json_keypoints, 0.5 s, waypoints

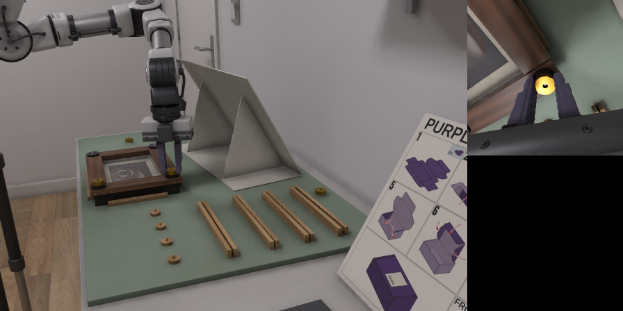R 578 -324 74, 1 0 -100, 94 -33 1, 23. Base. Camera 409 -1378 456, 28 91 -32, 95 -30 -4
{"arm": {"points": [576.7, -323.8, 193.6, 557.3, -316.4, 73.4, 598.0, -330.8, 73.7]}, "base": [0.0, 0.0, 0.000]}

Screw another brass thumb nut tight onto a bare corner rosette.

{"arm": {"points": [577.1, -323.8, 193.5, 575.5, -307.0, 73.4, 579.8, -342.1, 73.6]}, "base": [-0.1, -0.2, 0.000]}
